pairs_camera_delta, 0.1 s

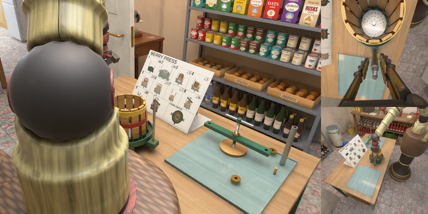R -241 -61 1095, -4 87 49, -52 40 -75, 34. Base. Camera 678, 4 -87 -48

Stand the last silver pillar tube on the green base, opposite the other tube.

position x=+0 y=-8 z=-5
